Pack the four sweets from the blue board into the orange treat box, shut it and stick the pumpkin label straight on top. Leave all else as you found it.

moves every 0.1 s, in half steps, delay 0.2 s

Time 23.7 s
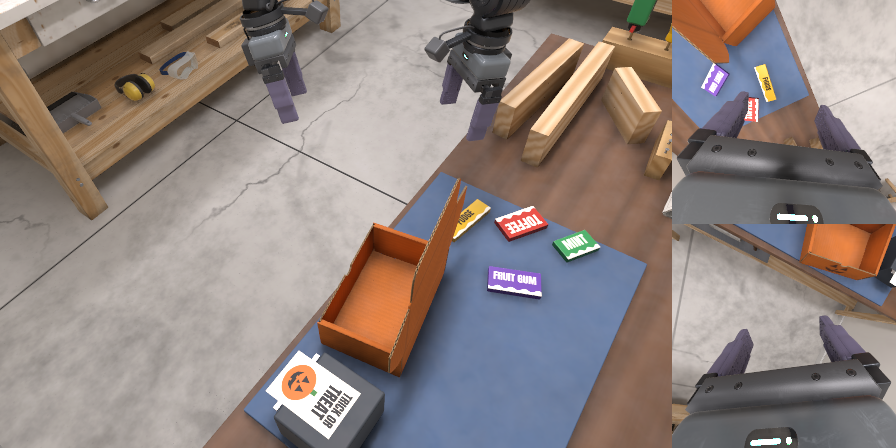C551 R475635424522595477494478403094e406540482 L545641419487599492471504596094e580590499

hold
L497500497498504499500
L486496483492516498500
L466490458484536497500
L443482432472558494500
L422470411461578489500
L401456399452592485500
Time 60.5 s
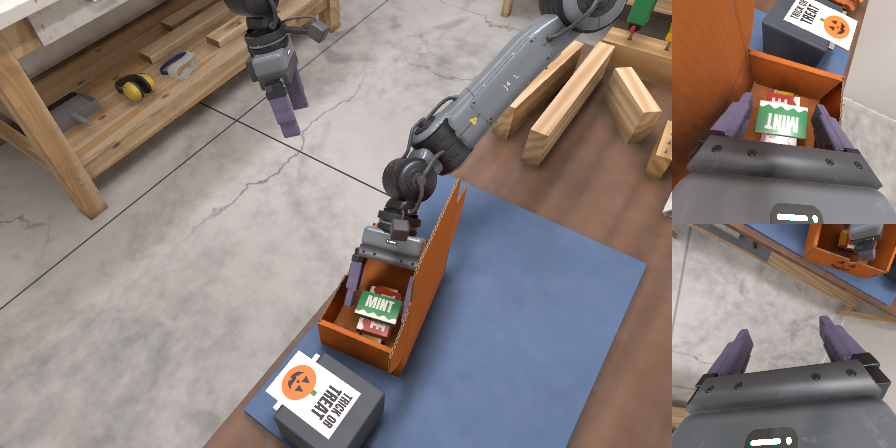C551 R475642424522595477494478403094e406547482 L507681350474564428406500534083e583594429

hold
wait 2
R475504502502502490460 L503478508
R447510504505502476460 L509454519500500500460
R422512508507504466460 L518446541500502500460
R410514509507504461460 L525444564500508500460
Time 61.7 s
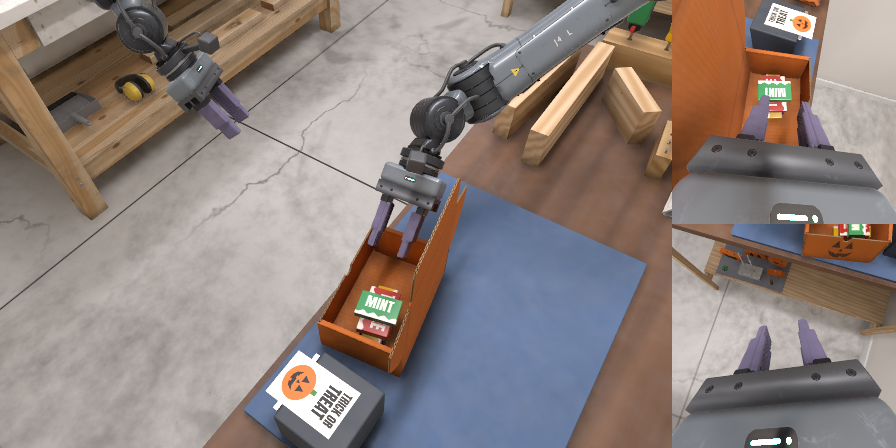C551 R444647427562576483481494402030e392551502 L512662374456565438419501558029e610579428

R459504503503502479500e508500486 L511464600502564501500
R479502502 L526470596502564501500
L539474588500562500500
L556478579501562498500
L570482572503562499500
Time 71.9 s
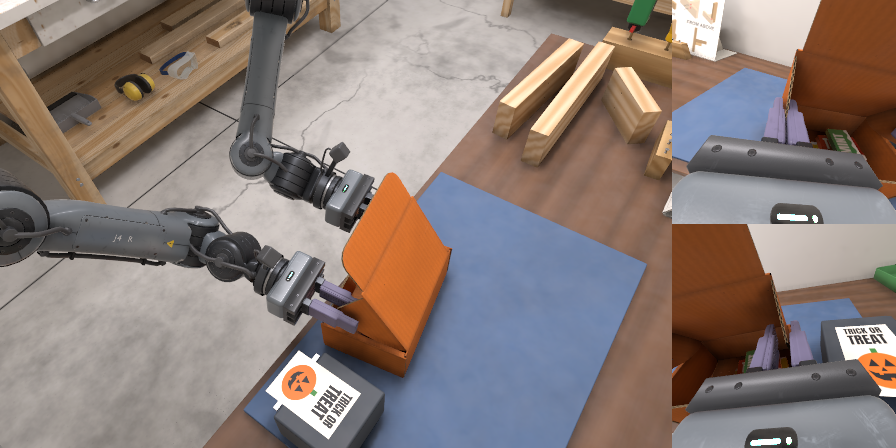C551 R501666339589514456455501411020e397603341 L522665383590514458458499409006e468602461

R449492525
R431488534507502499500
R435480536519506498500
R460472525537514497500e444494507
R492466514550522497500
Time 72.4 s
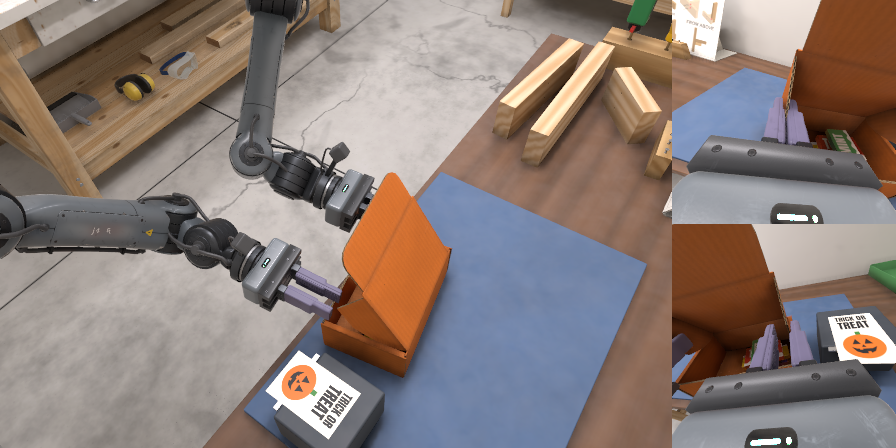C551 R490663345588516455454505411020e390603341 L522665383590514458458499409006e468602461

R507466510557524495500
R507466510559524496500
R503466512559524496500
R505464513560524494530
R507464514560522494500
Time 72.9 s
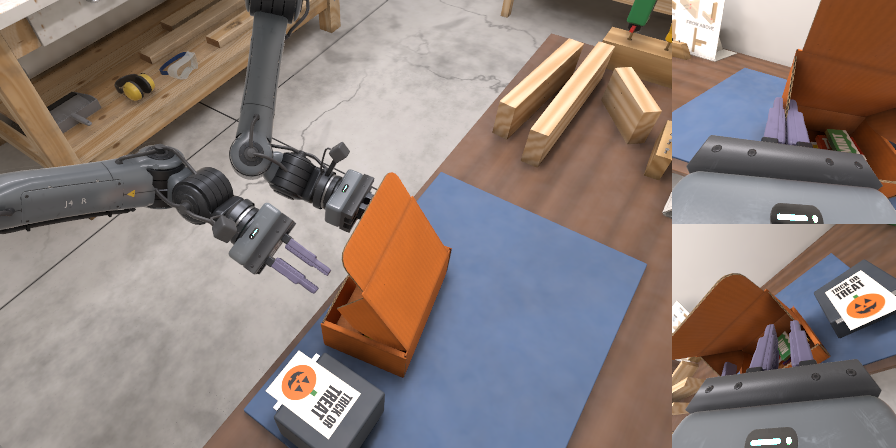C551 R487654349579537451439547436020e379601341 L522665383590514458458499409006e468602461

R506464516559522496500
R506464516559524496500
R508464517559524496500
R513460519559522496500e500498491
R522454519557522495500e509500491
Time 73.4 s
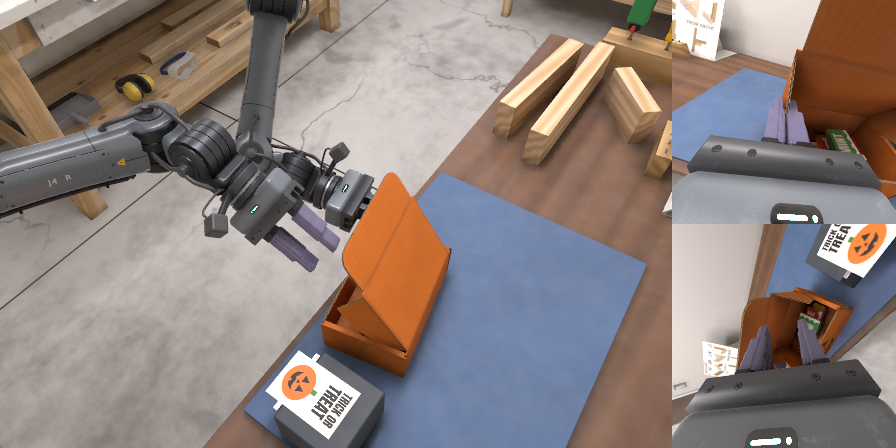C551 R489644354571560463432573488046e375600342 L522665383590514458458499409006e468602461

R544444520546518497500
R564438523531512499500
R580438522516506499500
R583448516
R565486512
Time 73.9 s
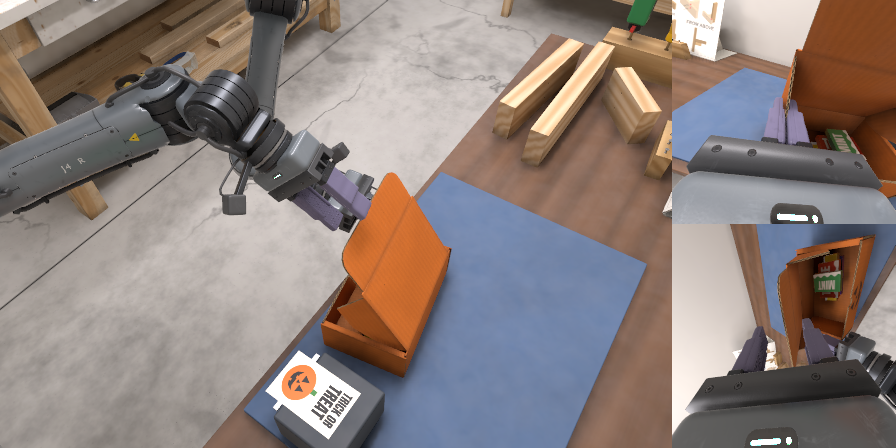C551 R503627360568570479436571530050e388604345 L522665383590514458458499409006e468602461

R541524506
R514546502
R497550503
R481546507
R473542510
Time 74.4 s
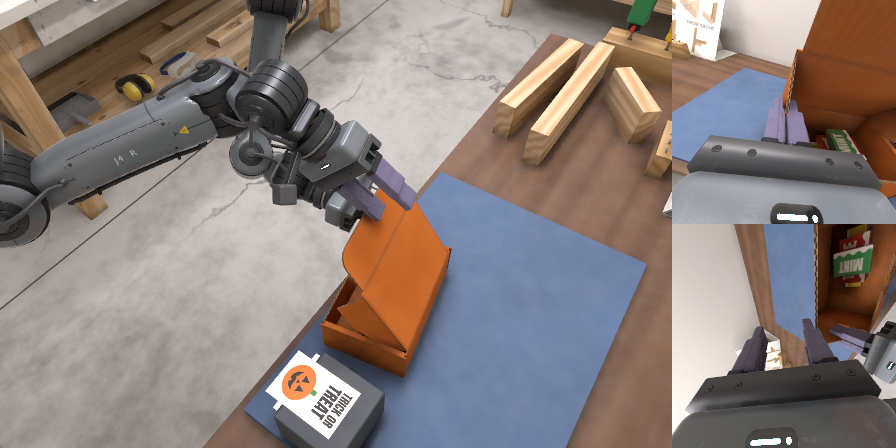C551 R513632362568570479436571530050e394605350 L522665383590514458458499409006e468602461

R478544510
R483554508
R492558503
R503542499 L501496498500500500512
R503524499
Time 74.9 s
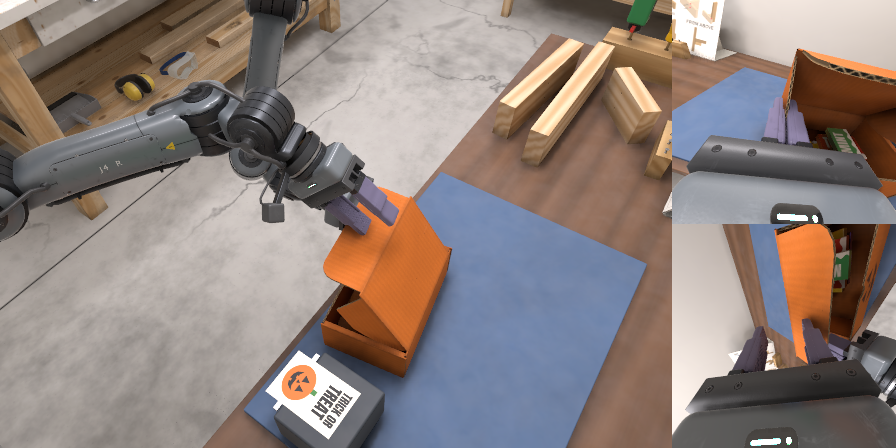C551 R509642364568570479436571530050e389605351 L521666383590514458458499409006e468602460

hold
hold
R497504503502500501500
hold
hold
hold
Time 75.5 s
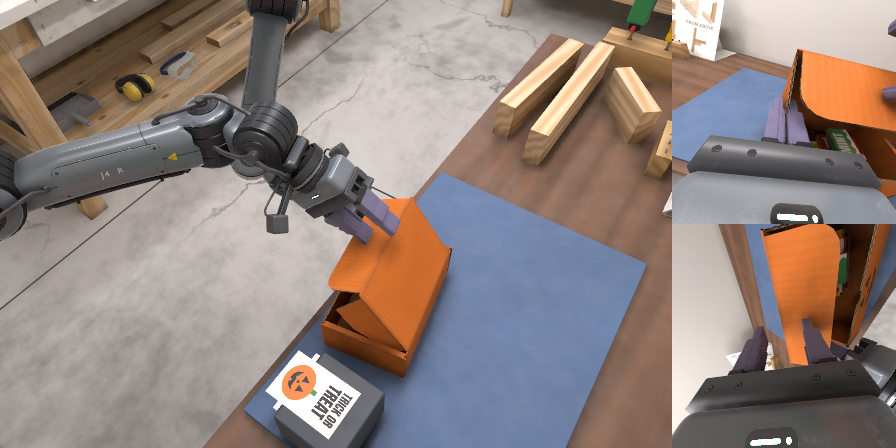C551 R509646363568570479436571530049e388605351 L521666382590514458458499409006e468602461

L497502503
L476498513e473490510
L454494523e459482518
L437490537501502503500e465480532
L441488548505508504500e489480557
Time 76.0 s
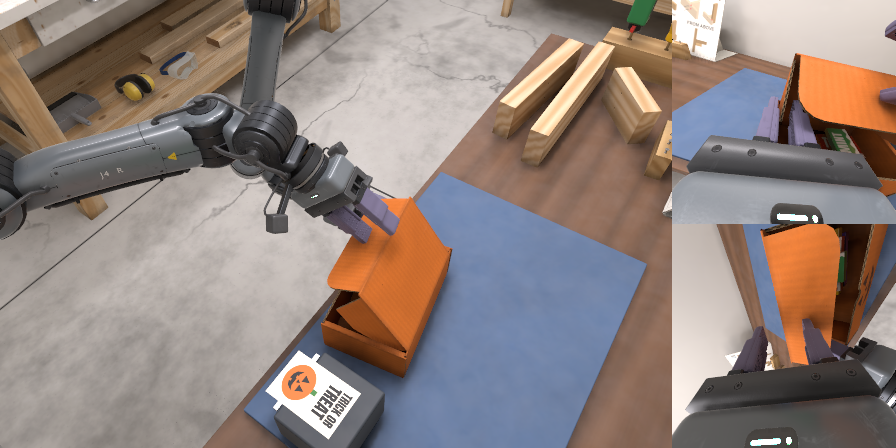C551 R509646364568570480436571531050e388605351 L520665384590513458458499409018e466601462

L482490562511518509500
L527490570516530514500
R503502497 L556494556519544515500
L563500531521552516500
L566504500519556515500
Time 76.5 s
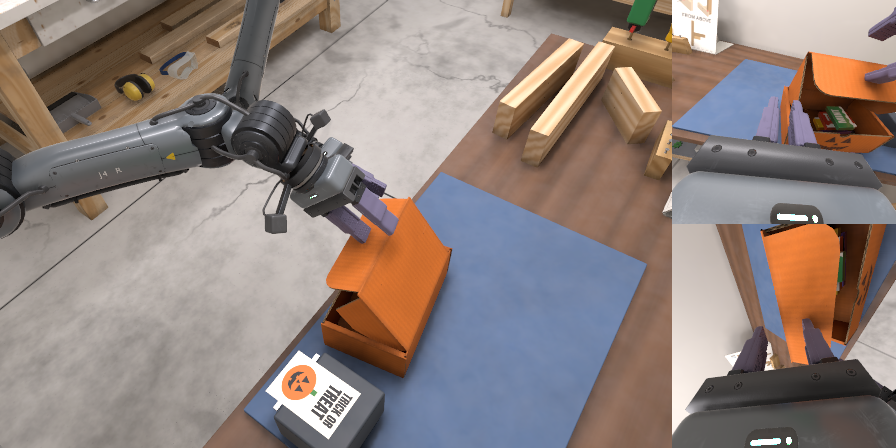C551 R509646364568571480436570531050e388605351 L513662400579526445442503418018e479591492

L566510475517558512482
L566512462516560509500
L568514458516560509500
L569514461517560510500
L569514461517560510500
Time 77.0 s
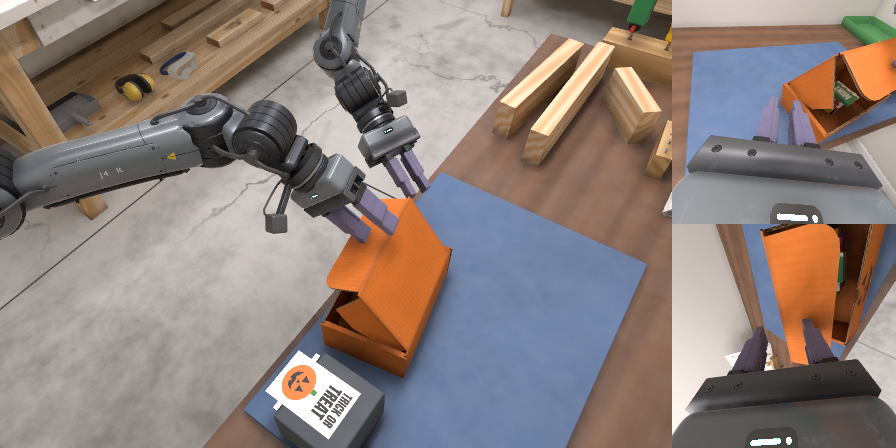C551 R509646364568571480436570531050e388605351 L531664396536546419408505462010e523576502

L568514463517560510500
L566516462517560512500
L554520454514558508500
L539522439510556507500
R501502498 L508524425507546503500
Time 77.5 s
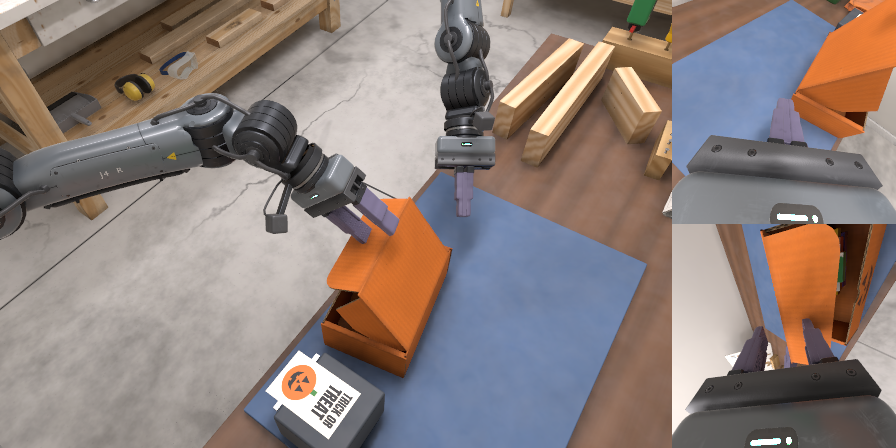C551 R509646364568571480436570531050e388605351 L549669386485560421402498518000e548569486

L481526412501534498500
L459532413497528497500
L453530415495522496500
L455524431497516497500e497520426
L454518452499510497500
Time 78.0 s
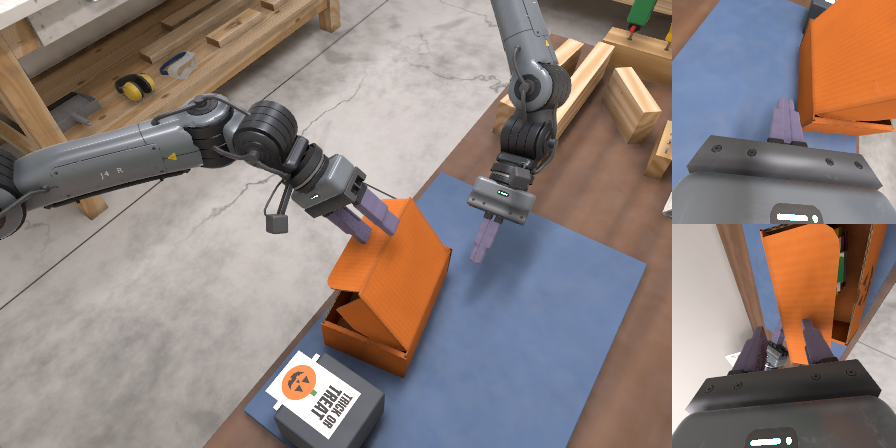C551 R509646364568571480436570531050e388605351 L547676367459562433414497550000e552578463

L461510475499504497500
L462506491
L477502498
hold
hold
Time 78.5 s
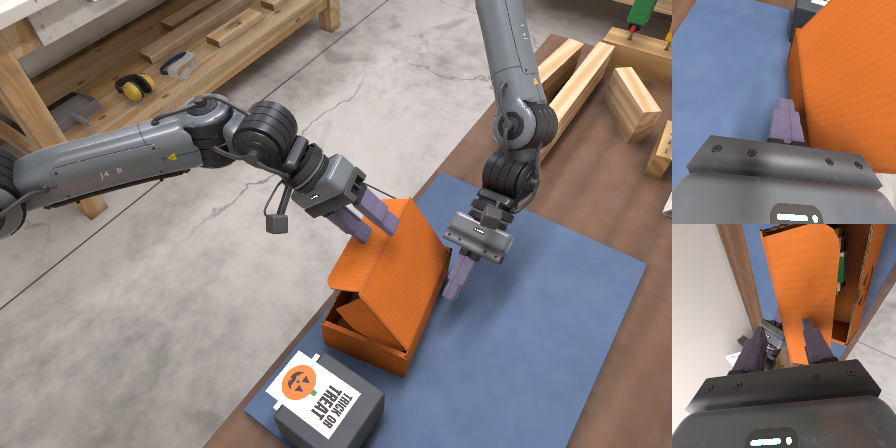C551 R509646364568571480436570531050e388605351 L535680356455562436418500558000e550582452

hold
hold
R501514498 L497500501
R502526496 L495500502500502500500
R502530496
R502532496498500499486
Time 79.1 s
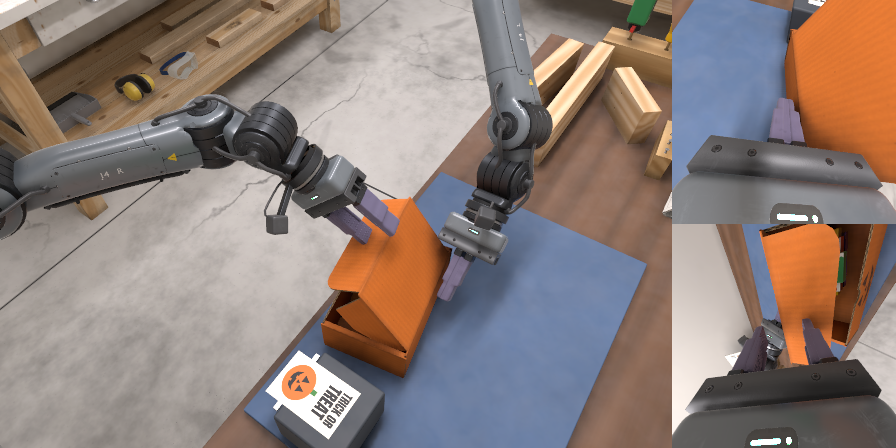C551 R509648364568571480436570531050e388605351 L534680356455562436418500558000e550582452

R501532498
R498530499497500497500
R496528500495500491500
R490524502493500486500
R488522503492500483500
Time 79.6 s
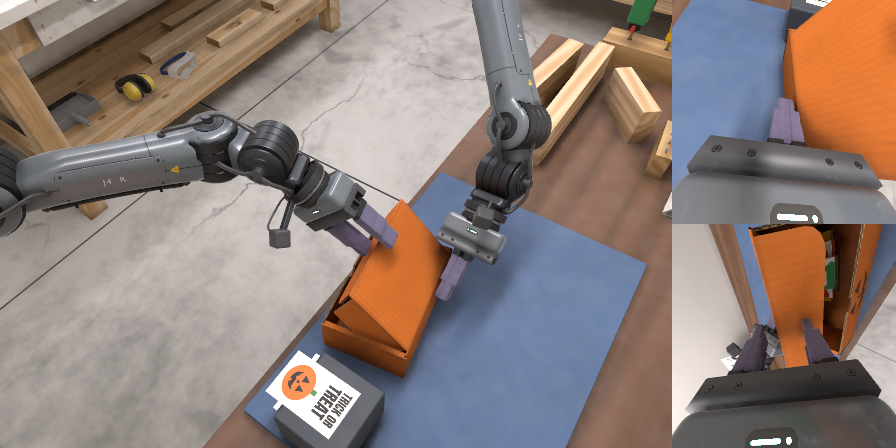C551 R509655364568570479437571530050e387605352 L533680356454562436419500558000e550582452

R488524503490500482500
R489524504490500482500
R489524504491500481500
R492524503491500481500
R492524503490500482500
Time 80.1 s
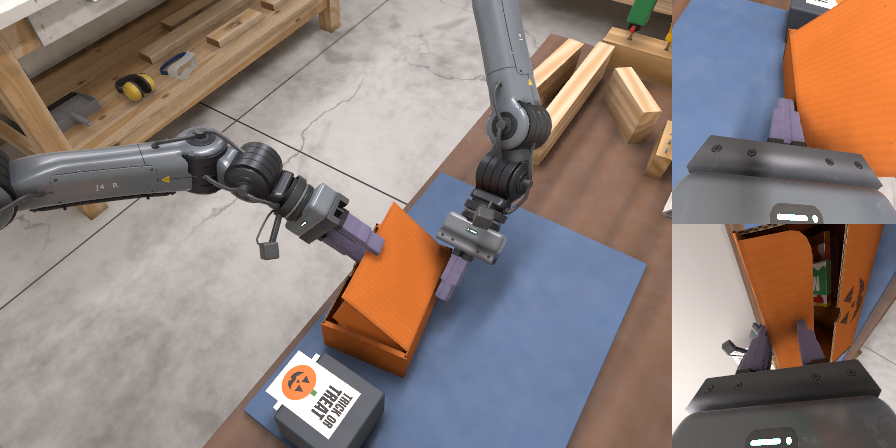C551 R505661366579555474450583524037e383604354 L533680356454562436419500558000e550582452

R493522501491500481500
R495522502489500480500
R495522502489500482500
R495518502492500483500
R497510501
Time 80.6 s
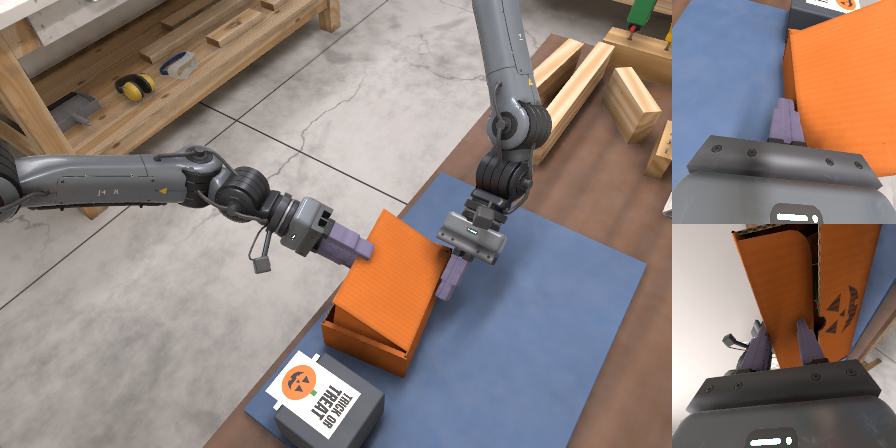C551 R503668367587538470466592516037e385605358 L533680356454562436419500558000e550582452

hold
R501500498498500499500
hold
hold
R477492507 L504476500
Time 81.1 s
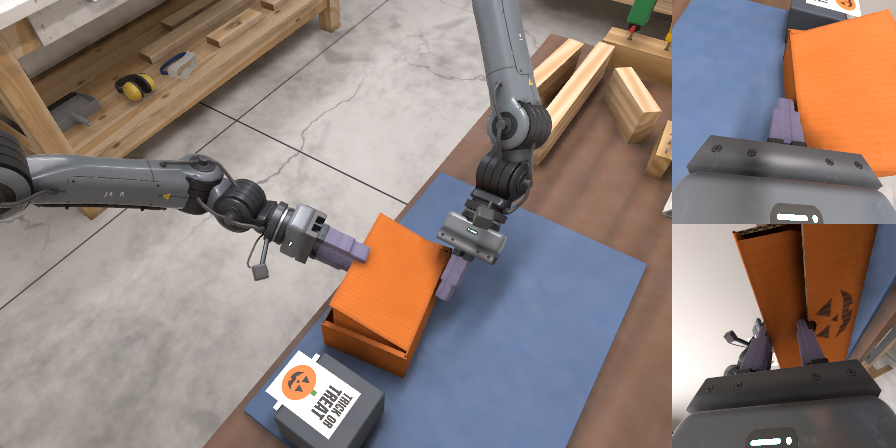C551 R502669367589532469471595514037e385605360 L534680356454562436419500558000e550582452

R454484510499500497487 L508452502
R439482485496506494500 L508432506500496500500
R435482450492512490500 L498424508500490500500
R435484426490516484500 L470438513503474499500
R436486414490518482500 L438460520505458498500
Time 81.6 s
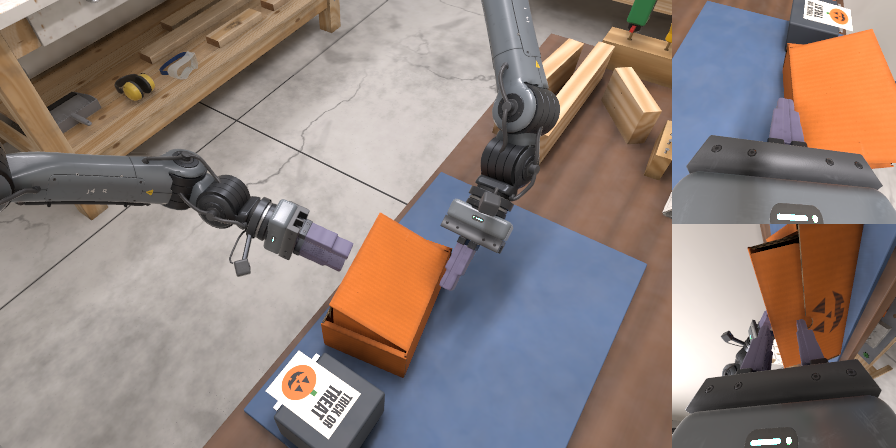C551 R492666365589529465474596513027e376603358 L535668356456562435417500556000e554576462

R433488410488518483500 L422474526505452498500
R438488410488518483500e483492490 L425480525505452498500
R443488414489518482500e490494493 L437492522504458500500
R446488420490516484500 L449508520503470499500
R458492439492514490500 L466522513501484498500
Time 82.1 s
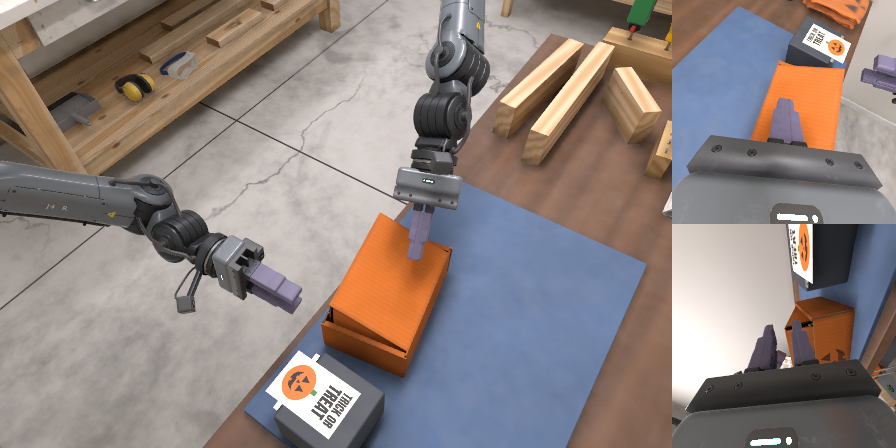C551 R474662341585510449491599505024e369600355 L518659362485566426402500520000e545578480

R473494459494510493500 L481526507
R489496482498504495500 L495516502
L499506502
hold
hold
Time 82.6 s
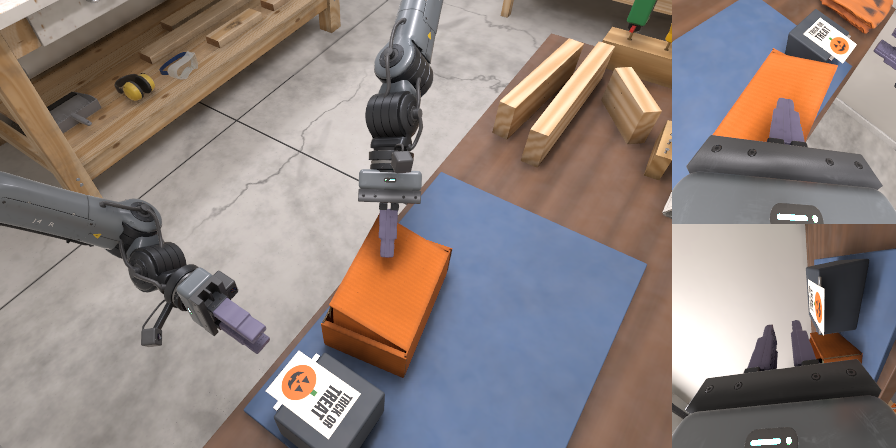C551 R466660329581500441500600500024e368600355 L511663365493567426400500509000e540582481

hold
R503528499 L495514502
R506556496 L489528504
R514566493 L486534507502500501500
R518562489 L486534507
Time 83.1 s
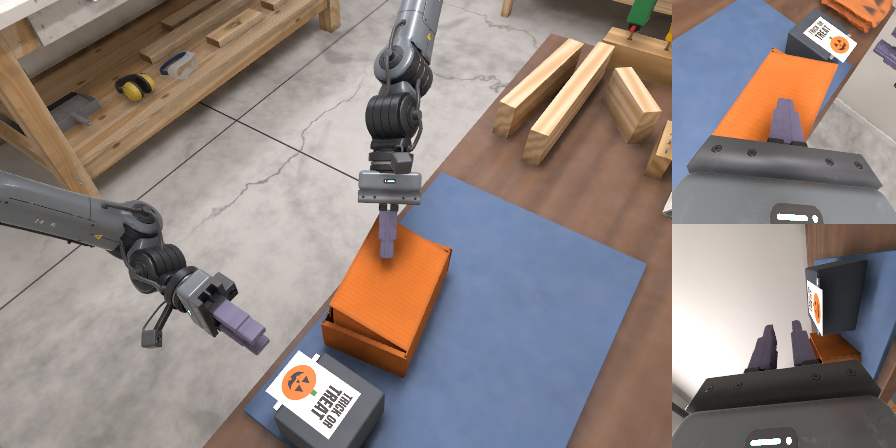C551 R466663328581500441500600500024e370601357 L511665365493567426400500510000e539582480

R525540483 L485528504
R530518478502502501476 L488522503
R529506476 L488518501
R524502482499500502500 L493516501
R512500492 L496510500
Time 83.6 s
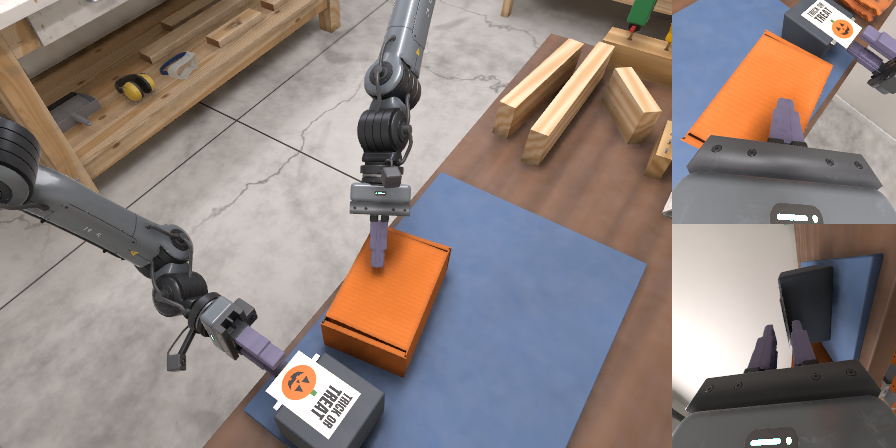C551 R472676325581500441501600500024e387606364 L508672366493567426400500510000e536586479

R503500499 L498504499
hold
hold
hold
hold
R500484500 L502480501
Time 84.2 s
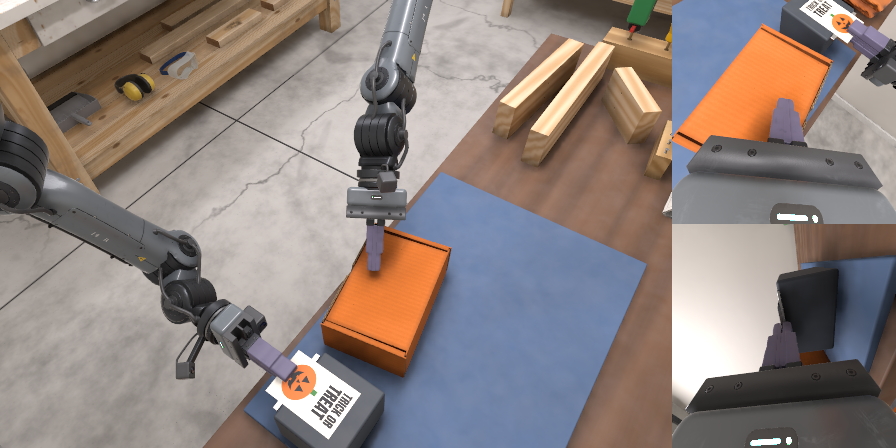C551 R475676322581500441500600500000e389606363 L506674366493567426400500510000e534587478

R500468500 L508462502
R500456500 L528460502500504500500
R499448502 L544468505500508500500
R504438506 L555474505500510500500
R512436517500498500500 L558480507500510500500
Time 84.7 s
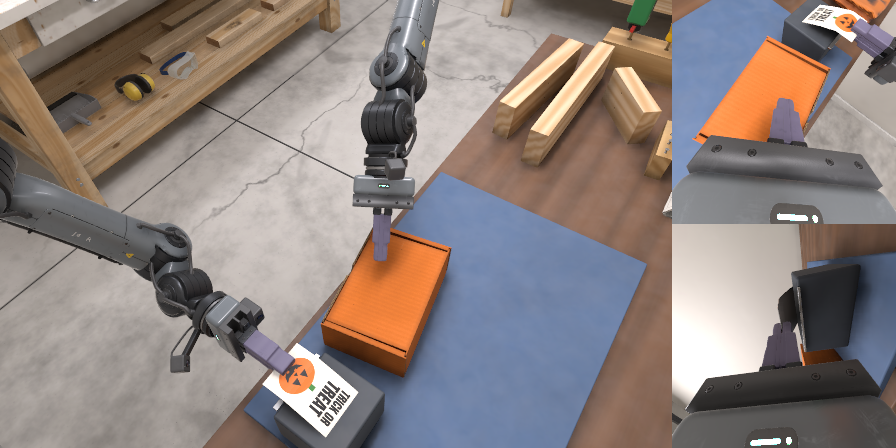C551 R475667322581501441499600500000e378604356 L512666367491567427401500513000e540581481

R531460543502494501500e490496484 L559482510500510500500
R552488570501490503500e521508507 L557482511500510500500
R563500584503490503500e535512525 L551484508500508500500
R561504587503490503500 L540486505500508500500
R559508587502488505500 L518494504
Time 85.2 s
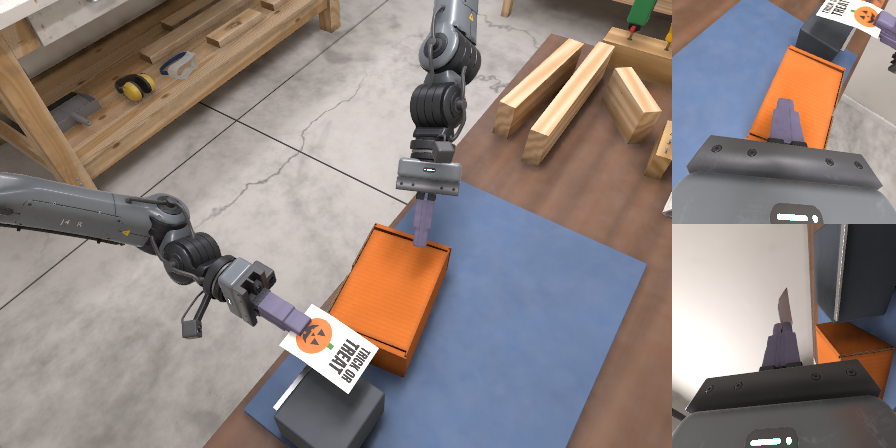C551 R484658334584503445498600501000e375603353 L526661369485567428402500521000e548573482

R560508585502488505500
R556506579503490503500 L500502500
R552506574503490503500
R539504558503492503500
R525502536501494503500
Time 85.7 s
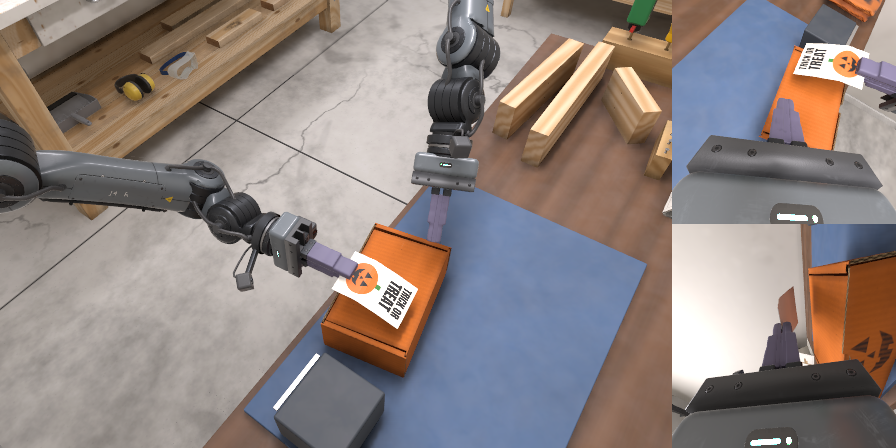C551 R500660357588507454494600503000e387606363 L530660370483567428403500524000e550570482

R512502517
hold
R500500500
hold
R500502500 L498500499
R500512500 L495502491
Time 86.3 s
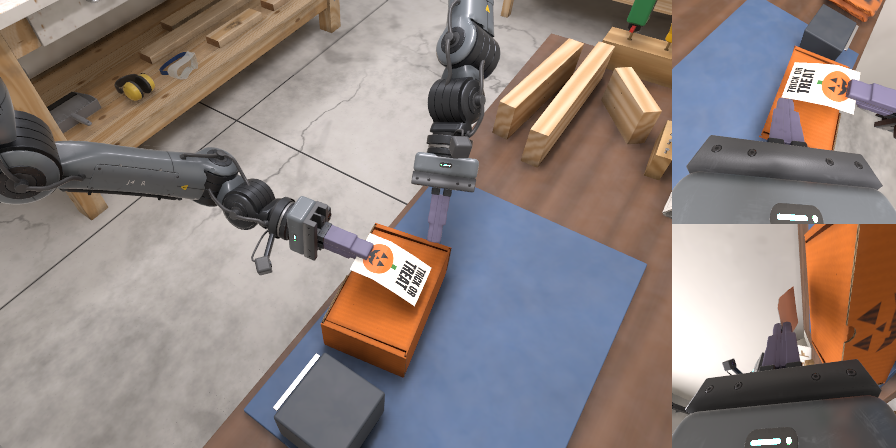C551 R505660364590509457492600504000e392606367 L530660370483567428403500523000e550570482

R498520499 L490504482
R498526499 L489506477
R497528501 L489506477
R499526502 L489504480500498500500
R498526499 L488506479
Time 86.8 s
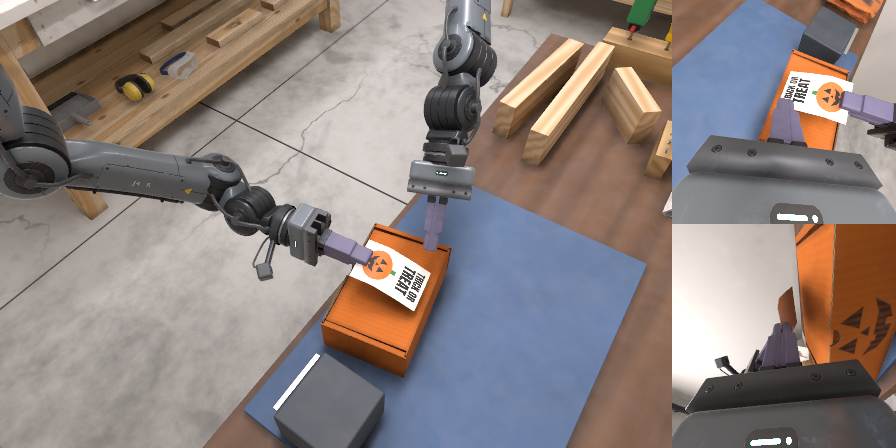C551 R505666364590509457492600504000e395606370 L528661365483567428403500523000e549574479

R498524499 L488510474
R497520501500498500500 L486514469
R499512502 L485522467
L485530465
L491536472
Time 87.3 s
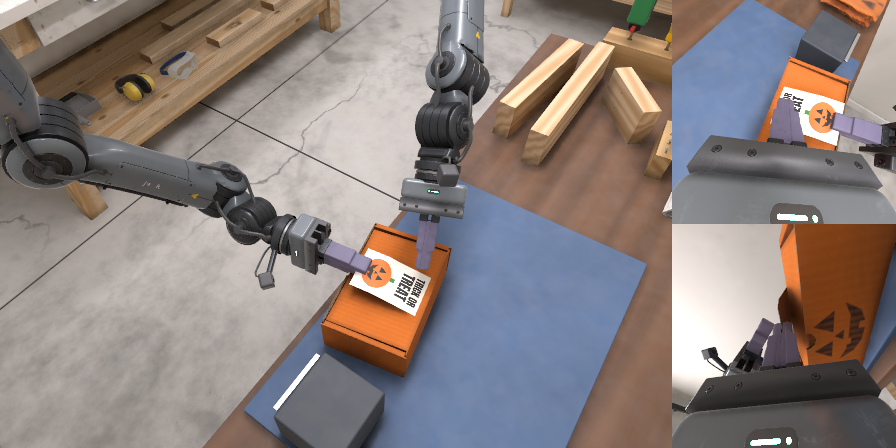C551 R504671364590508458492600504000e399606374 L524665358483567428403500523000e547580472

L494538484
L496532494
R500500500502500501510 L498522499
R500500500500500500509 L502510501
R500500500500500500500 L500508504500500500500
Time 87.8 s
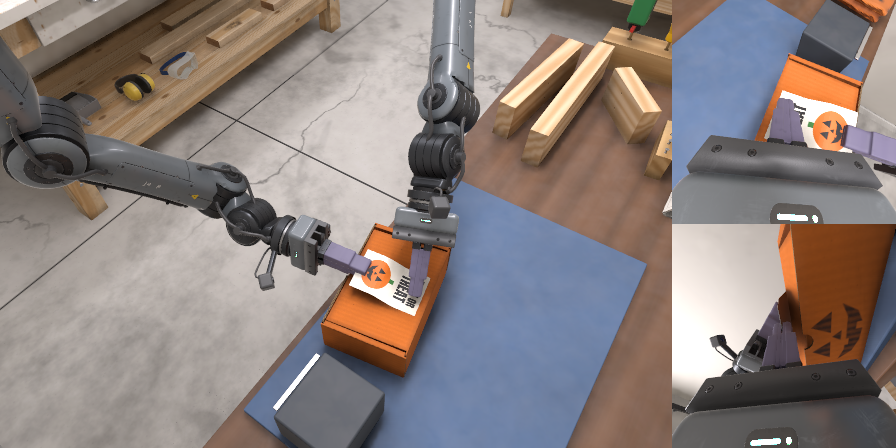C551 R504671364590509458492600504000e399606373 L522673353483567427403500523000e543585466

hold
hold
hold
hold
hold
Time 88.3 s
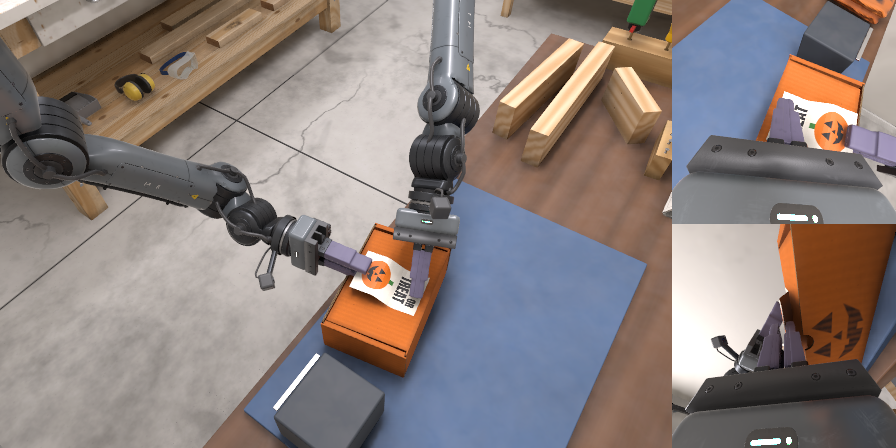C551 R504671364590509458492600504008e399606373 L523673353483566427403500523000e543585467

R481500507 L490510508
R464498516 L482510511
R452498522 L473512516
R451496521500500500540 L472512518
R438490515499500502540 L469512519
R427482506498496504540e429494458 L461512522
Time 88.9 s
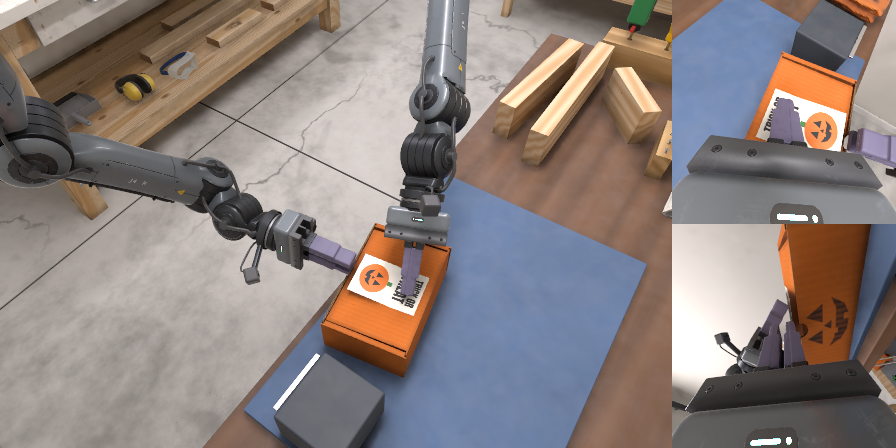C551 R495671368590509458492600504008e391605374 L518673355483566427403500523000e542586468

R429474478498488514540e413486403 L459512523
R438466452496482527540e402470363 L459514523
R442464440496478533540e407452354 L460514521
R443464443498476534527e420436362 L460512521
R450464446499476530500 L461512524
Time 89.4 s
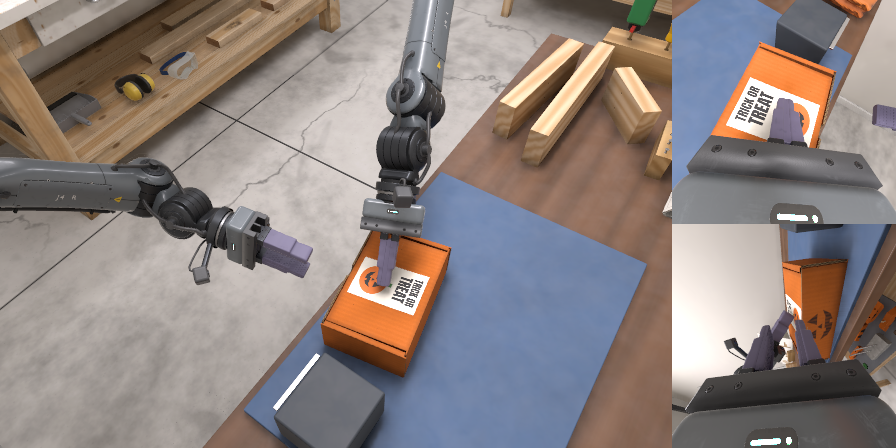C551 R477663361591526469473596500047e367599347 L508674359483566426403500523000e538587472

R455466450498478528500 L467512520
R467474463497484521500 L494510508
R478484477499490513500 L525510494
R492492490500494504500 L546508486
L548508482
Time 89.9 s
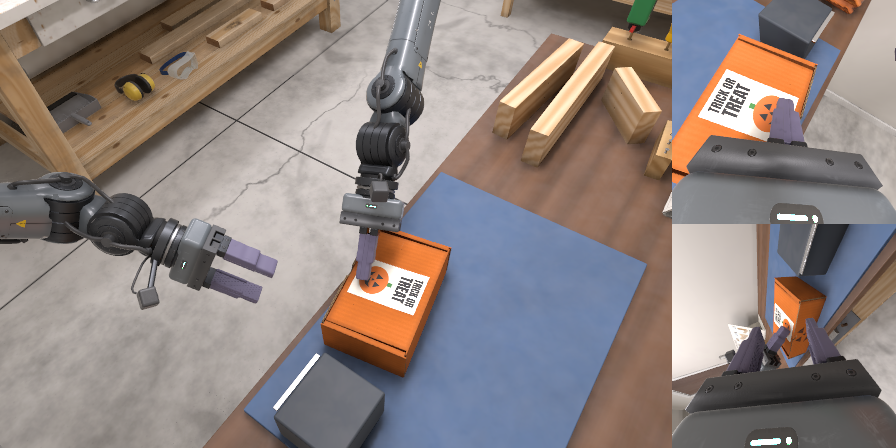C551 R466656349587547484452587491059e355582324 L504674361483566427403500523000e537587473

R499500502500500500500 L548510482
L548510482
R500500500 L549510485
L546508486
L538494489
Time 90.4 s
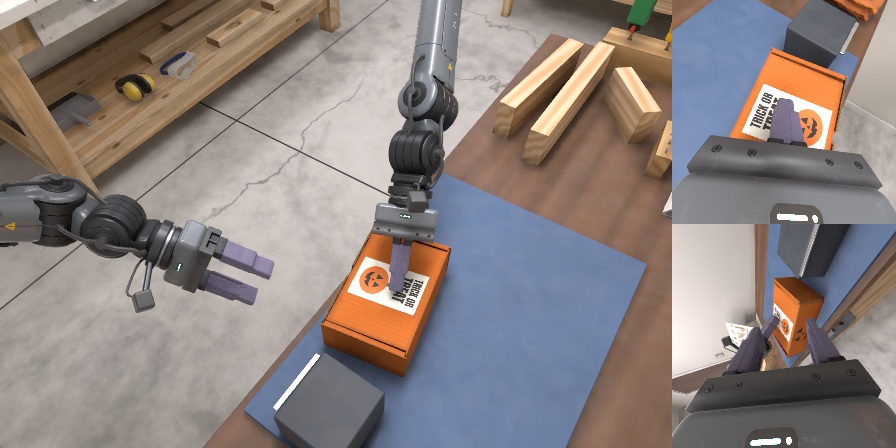C551 R465655349587547484451587491059e354581323 L516673355483566426403500523000e541586469

L527474495504500500540
L517452515500500500540
L514444542500500500540
L507444571500500500540
L505446584500500500540
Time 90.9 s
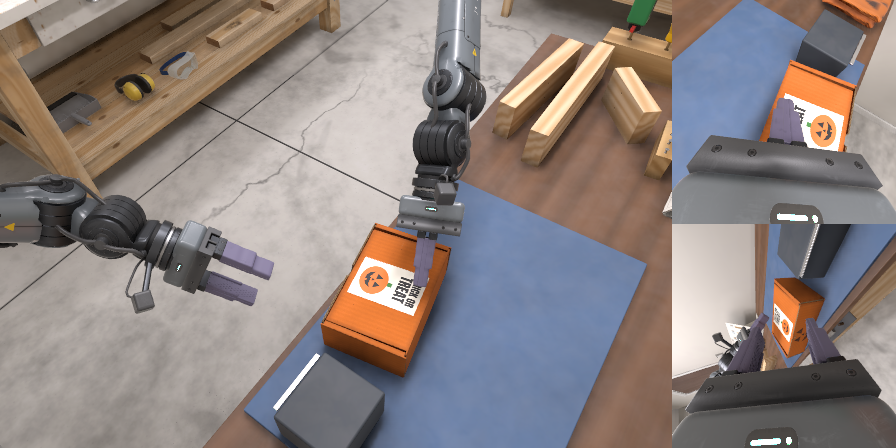C551 R465655348587547484451587491059e354581323 L524666356483567427403500523000e546582470

L506450587500500500540
L507454580500500500528
L505466562
L503478541
L501488518
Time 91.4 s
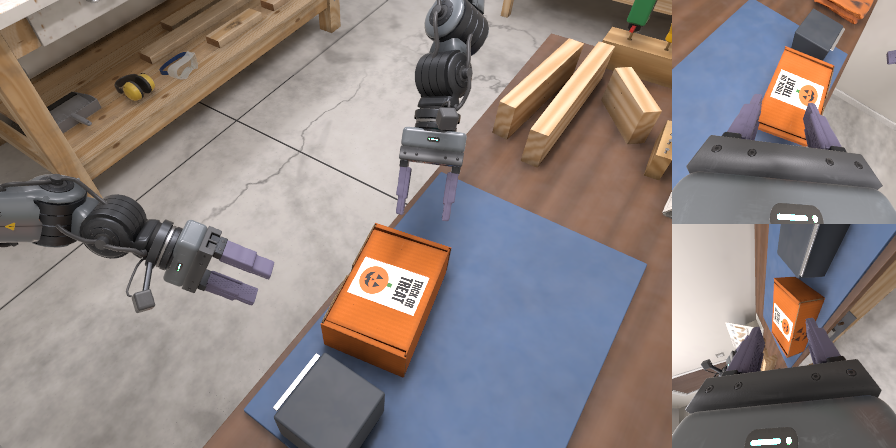C551 R465655349587547485451587491059e354581323 L526652379484567428403500523060e552560490

hold
hold
hold
hold
hold
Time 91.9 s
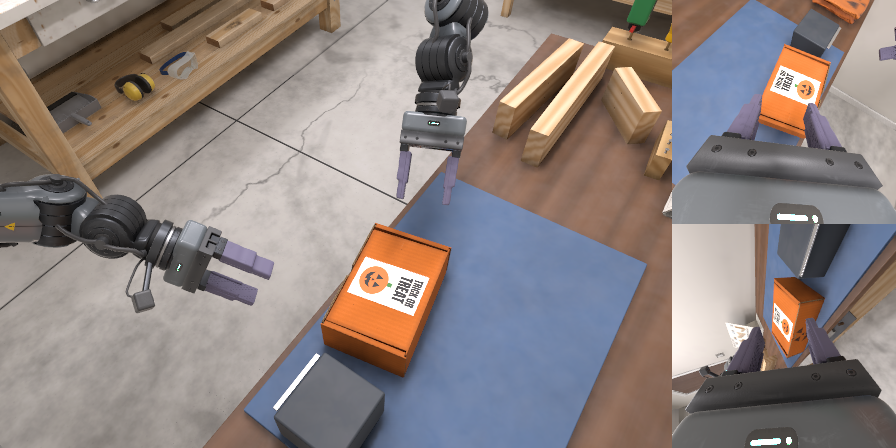C551 R465655348587547484451587491059e354581323 L526650382483567428403500523060e553558491

hold
hold
hold
hold
hold
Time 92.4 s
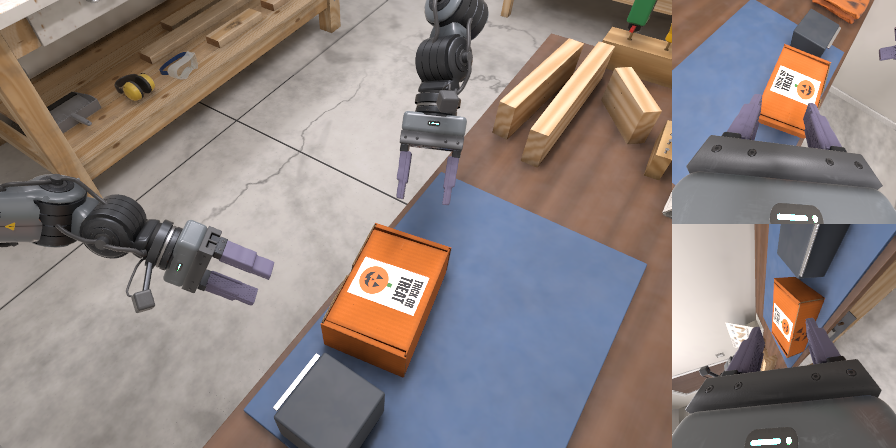C551 R465655349587547484451587491059e354581323 L526650382483567428403500523060e553558491

done
